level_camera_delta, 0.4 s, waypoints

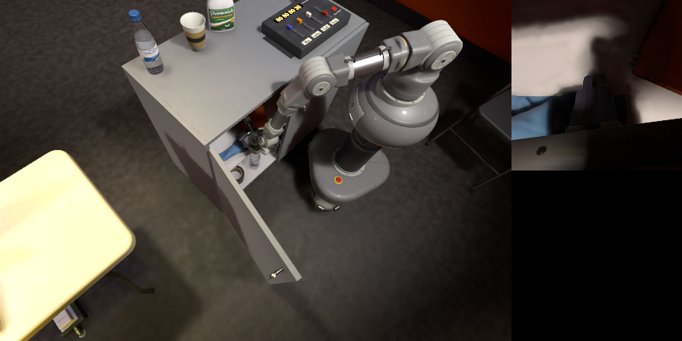R -29 1048 672, -56 69 46, 64 0 77, 2. Camera 1536, 5 90 42, 100 -5 0

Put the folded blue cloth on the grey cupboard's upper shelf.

R502501499500501500498
